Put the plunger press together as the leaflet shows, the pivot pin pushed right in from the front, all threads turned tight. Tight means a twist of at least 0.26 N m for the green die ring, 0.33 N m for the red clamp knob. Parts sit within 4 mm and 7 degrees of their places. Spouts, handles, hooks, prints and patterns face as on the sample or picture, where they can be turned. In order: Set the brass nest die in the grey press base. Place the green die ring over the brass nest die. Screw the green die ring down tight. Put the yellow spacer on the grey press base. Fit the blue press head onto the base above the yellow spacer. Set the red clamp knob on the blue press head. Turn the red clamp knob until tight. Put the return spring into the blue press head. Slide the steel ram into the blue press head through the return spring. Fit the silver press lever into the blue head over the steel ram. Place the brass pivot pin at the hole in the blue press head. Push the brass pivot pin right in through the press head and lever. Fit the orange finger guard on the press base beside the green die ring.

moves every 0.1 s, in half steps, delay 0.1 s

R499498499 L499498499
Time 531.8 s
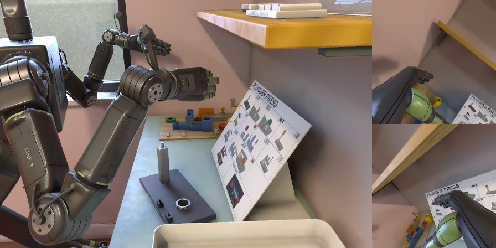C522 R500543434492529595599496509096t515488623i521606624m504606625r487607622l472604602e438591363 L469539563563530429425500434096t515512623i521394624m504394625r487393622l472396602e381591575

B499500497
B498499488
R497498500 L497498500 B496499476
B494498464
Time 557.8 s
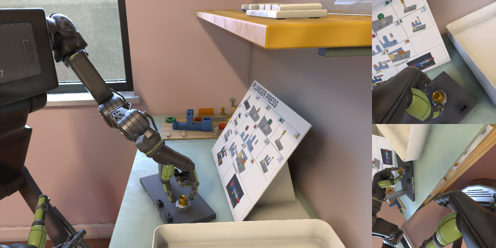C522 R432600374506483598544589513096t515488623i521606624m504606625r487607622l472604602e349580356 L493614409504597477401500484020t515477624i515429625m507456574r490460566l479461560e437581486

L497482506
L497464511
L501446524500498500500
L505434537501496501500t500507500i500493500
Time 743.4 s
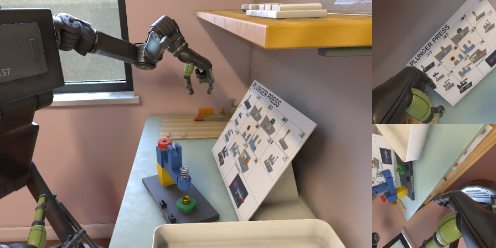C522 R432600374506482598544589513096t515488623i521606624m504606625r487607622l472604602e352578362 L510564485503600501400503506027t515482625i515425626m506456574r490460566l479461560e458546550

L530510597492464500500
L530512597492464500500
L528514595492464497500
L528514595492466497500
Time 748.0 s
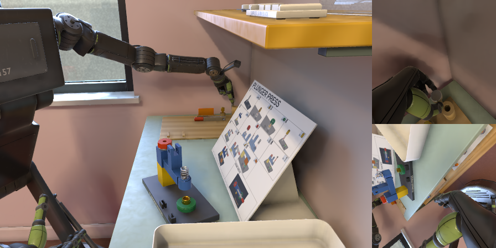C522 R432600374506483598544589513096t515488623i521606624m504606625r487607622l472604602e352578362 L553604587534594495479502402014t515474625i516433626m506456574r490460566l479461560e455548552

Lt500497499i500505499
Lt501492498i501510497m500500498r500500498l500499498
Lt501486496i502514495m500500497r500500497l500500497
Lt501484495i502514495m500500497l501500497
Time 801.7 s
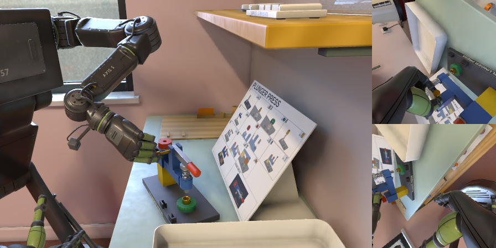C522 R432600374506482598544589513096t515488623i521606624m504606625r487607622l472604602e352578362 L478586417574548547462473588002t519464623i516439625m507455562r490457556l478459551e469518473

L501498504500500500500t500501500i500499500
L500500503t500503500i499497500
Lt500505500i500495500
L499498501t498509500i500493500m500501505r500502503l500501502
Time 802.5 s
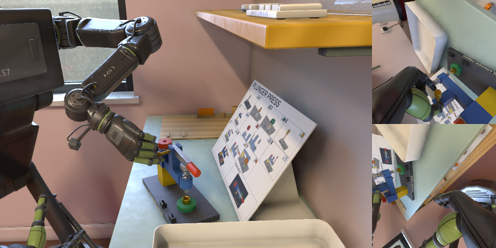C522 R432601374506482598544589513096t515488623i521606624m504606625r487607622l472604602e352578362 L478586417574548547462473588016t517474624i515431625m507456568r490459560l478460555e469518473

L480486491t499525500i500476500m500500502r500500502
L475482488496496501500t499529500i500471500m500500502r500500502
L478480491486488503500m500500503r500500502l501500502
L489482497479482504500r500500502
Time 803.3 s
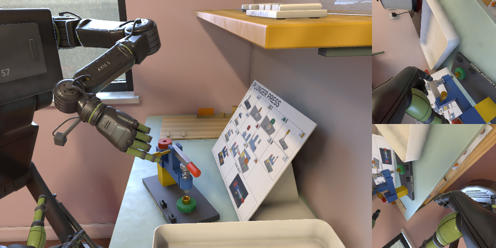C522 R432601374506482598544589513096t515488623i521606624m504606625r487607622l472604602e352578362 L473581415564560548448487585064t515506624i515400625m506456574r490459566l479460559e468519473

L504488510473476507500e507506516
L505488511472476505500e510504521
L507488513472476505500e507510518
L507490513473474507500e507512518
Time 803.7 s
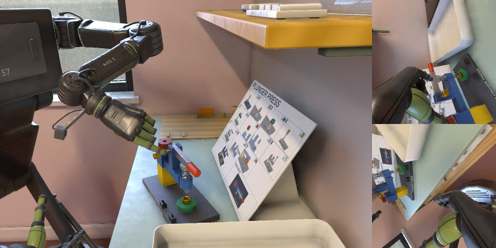C522 R432600374506482598544589513096t515488623i521606624m504606625r487607622l472604602e352578362 L474579416552573545434501575064t515506624i515400625m506456574r490460566l478461560e470521477

L507490513473476507500
L507492513473476507500
L507492513473476507500
L508492514473476507500
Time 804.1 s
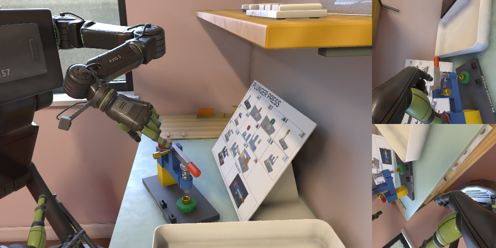C522 R432601374506482598544589513096t515488623i521606624m504606625r487607622l472604602e352578362 L475578418540584538421511560064t515506624i515400625m506456574r490460566l478461560e472524482

L508494514473476507500
L508494514473476507500
L508496514473476507500
L508496514473474507500
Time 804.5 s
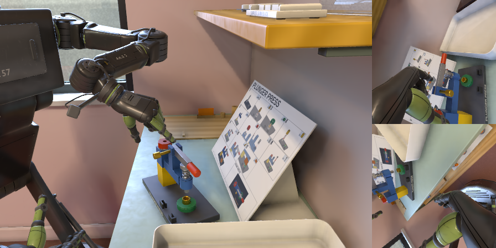C522 R432601374506482598544589513096t515488623i521606624m504606625r487607622l472604602e352578362 L477577420529592526410517541064t515506624i515400625m506456574r490460566l478461560e473528487

L508496514473476507500e502512523
L507498513473476507500e504512527
L510500513472476508500
L510502513473476507500
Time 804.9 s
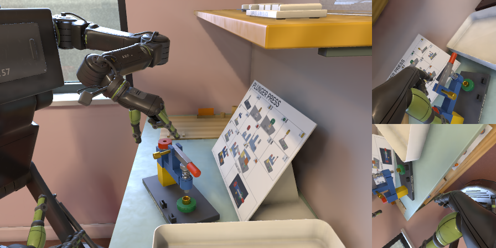C522 R432600374506482598544589513096t515488623i521606624m504606625r487607622l472604602e352578362 L478577422521597511404518520064t515506624i515400625m506456574r490460566l478461560e474531493

L508502511473476507500
L507504510473476507500
L507506510473476507500
L508506509473476507500
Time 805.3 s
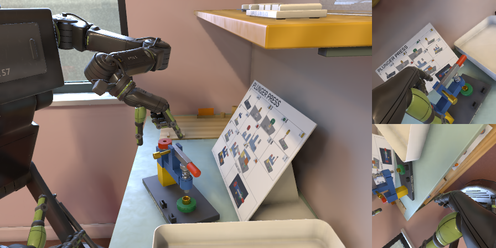C522 R432601374506482598544589513096t515488623i521606624m504606625r487607622l472604602e352578362 L480578423515599494401515498064t515506624i515400625m506456574r490460566l478461560e474536498

L507508507473474507500
L506508506473474507500e496520515
L504508504473476507500
L504508504473476507500
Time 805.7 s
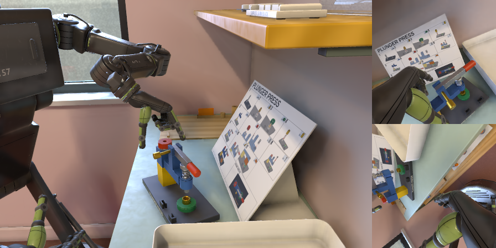C522 R432601374506482598544589513096t515488623i521606624m504606625r487607622l472604602e352578362 L482580424512597477403507477064t515506624i515400625m506456574r490460566l478461560e472541502

L501510504473476507500
L503510503474478505500
L503512500477482505500
L504516496484486504500
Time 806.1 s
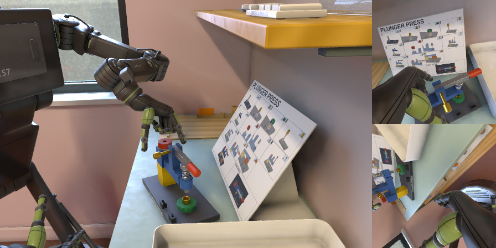C522 R432600374506482598544589513096t515488623i521606624m504606625r487607622l472604602e352578362 L483582423513591461409496460064t515506624i515400625m506456574r490460566l478461560e471547506

L506526492
L504522490
L501510496
hold
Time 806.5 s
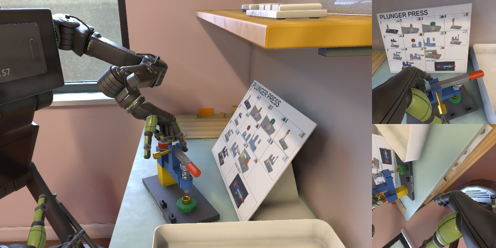C522 R432601374506482598544589513096t515488623i521606624m504606625r487607622l472604602e352578362 L484587421514588455411491454064t515506624i515400625m506456574r490460566l478461560e469550505

hold
Lt500496500i500505500
hold
Lt500496500i500504500
Lt500496500i500504500
Lt500496500i500505500
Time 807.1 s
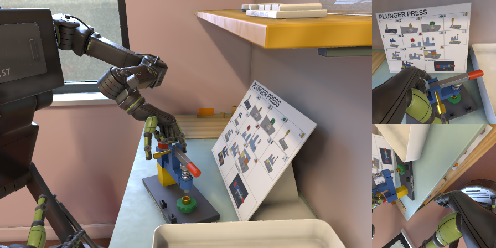C522 R432601374506482598544589513096t515488623i521606624m504606625r487607622l472604602e352578362 L484587421514588456411492455054t515500625i515407626m506456574r490460566l478461560e469551505

Lt500496500
Lt500497500i500504500
Lt500497500i500499500
Lt500499500i500502500
Lt500495500i500506500m500500499r500500499l501500499
Lt500491500i500511500m500500497r500500497l501500497
Lt500489500i500512500
Lt501488500i501513500m500500497r500500497l501500497
Lt501487500i501513500m500500497r500500497l501499497
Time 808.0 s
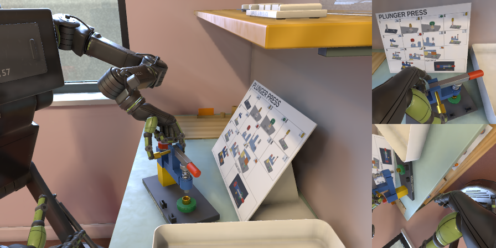C522 R432601374506482598544589513096t515488623i521606624m504606625r487607622l472604602e352578362 L484587421514588456411492455048t515496624i515410625m506456572r490460564l479461557e469551505

Lt501488500m500500497r500500497
L499498501m500500497r500500497l500500498
Lt500488500m500500497r500499497l500500498
Lm500500497l500500498
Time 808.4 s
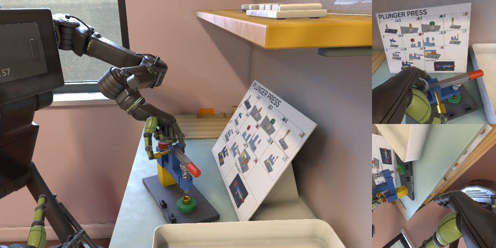C522 R432600374506482598544589513096t515488623i521606624m504606625r487607622l472604602e352578362 L484587421515588456411492454048t515496624i515410625m506456568r490460560l479461554e469551505

Lm500500497r500499498l500499498
Lm500500497r500499498
Lt501488500l500499499
Lm500499498r499499499l500499499
Lr499499499
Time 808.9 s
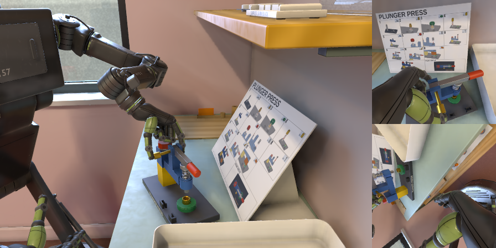C522 R432601374506482598544589513096t515488623i521606624m504606625r487607622l472604602e352578362 L484587421515588456411492454048t515496624i515410625m506456563r490459557l478459551e469551505

Lr499499499l500499500
Lr500498499l500499500
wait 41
Lt502488500
hold
hold
hold
hold
hold
hold
Lt501488500
hold
hold
hold
hold
hold
hold
hold
hold
hold
hold
hold
hold
hold
hold
hold
hold
hold
hold
hold
Lt502488500
hold
hold
hold
hold
hold
hold
hold
hold
hold
hold
hold
hold
hold
hold
hold
hold
hold
Lt501488500
hold
hold
hold
hold
hold
hold
hold
hold
hold
hold
hold
L500498503497500503500
L501496504496500504500t502476499i501525499m500500501r500501501l501501501
L504496504496500507500t503460494i503540493m500500502r500501502e503492509
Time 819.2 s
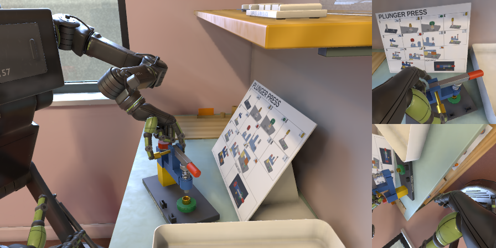C522 R432601374506482598544589513096t515488623i521606624m504606625r487607622l472604602e352578362 L484587421514588455411491455048t515496624i515410625m506455563r490457556l478458551e469551505

L506496506496500507500t505451489i505548488m500500501r500500501
L506496506497498506500
L507496504t507450488i504547487m500500499r500499499l500499499
L508494500t510454488i500546487
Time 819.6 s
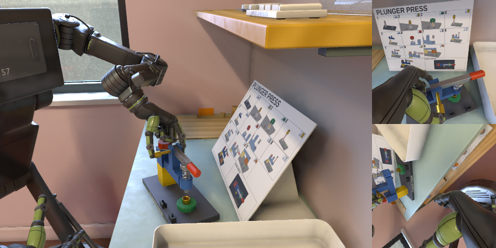C522 R432600374506482598544589513096t515488623i521606624m504606625r487607622l472604602e352578362 L484587422511588454412486454043t511492624i520414626m506455564r490457557l479459552e469550507

L508494500499500501500m500500499
L508496503497500503500t511455489
L504496507i507543488
L503496509499498504500t507457488i507541489
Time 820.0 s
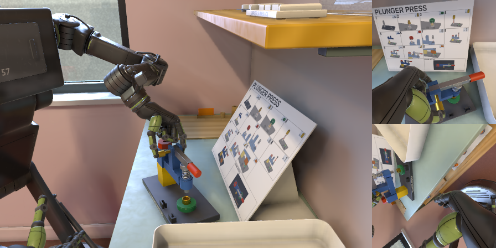C522 R432601374506482598544589513096t515488623i521606624m504606625r487607622l472604602e352578362 L486587421510588453412485455038t514489624i513418625m506455563r490457556l478458551e469550508

L506496506499498504500
L507494502497498503500i501539488
L507494502t507458488
Lt508458488
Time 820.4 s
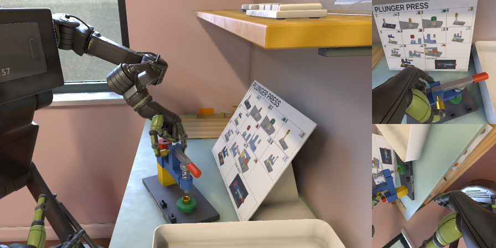C522 R432600374506482598544589513096t515488623i521606624m504606625r487607622l472604602e352578362 L486587423508588453413483454034t514487625i519422626m506455563r490457556l478458551e469550509

hold
hold
Lt509458487
hold
hold
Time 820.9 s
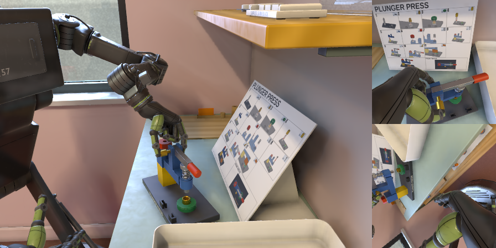C522 R432600374506482598544589513096t515488623i521606624m504606625r487607622l472604602e352578362 L486587423508588453413483454034t515487625i518422626m506455563r490457556l478458551e469550509

hold
hold
L501496501t508466492i500530492r499500499
L499498501500500500500t508475496i499522496m500500499
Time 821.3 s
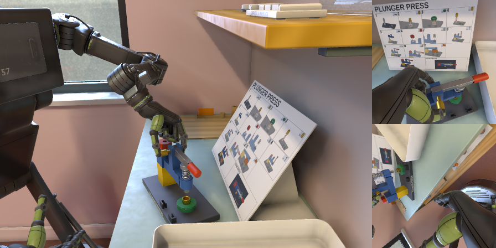C522 R432600374506482598544589513096t515488623i521606624m504606625r487607622l472604602e352578362 L486587423508588453413483454034t516487625i518422626m506455563r490457556l478458551e469550509

Lt508481497i498516497r500500499
Lt506485498i499512498
Lt505488499i499509499
Lt504490499i499507499
Lt504491500i499506500
